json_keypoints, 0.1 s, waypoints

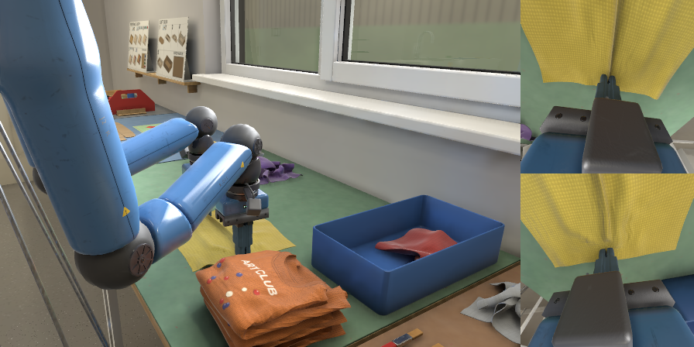R 412 -38 794, 0 0 -100, 100 -10 0, 2. L 434 187 794, 0 0 -100, -100 10 0, 2. Base. Camera 41 -688 1209, 51 80 -32, 84 -54 0
{"right": {"points": [412.2, -37.4, 913.6, 401.2, -36.9, 793.6, 422.9, -39.0, 793.6]}, "left": {"points": [434.2, 186.5, 913.6, 423.1, 187.9, 793.6, 445.4, 185.7, 793.6]}, "base": [0.0, 0.0, 0.000]}

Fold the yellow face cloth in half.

{"right": {"points": [411.4, -37.1, 913.6, 401.4, -37.0, 793.5, 422.7, -39.0, 793.7]}, "left": {"points": [433.5, 186.4, 913.6, 423.5, 187.9, 793.5, 445.1, 185.7, 793.7]}, "base": [-0.2, -0.4, 0.000]}
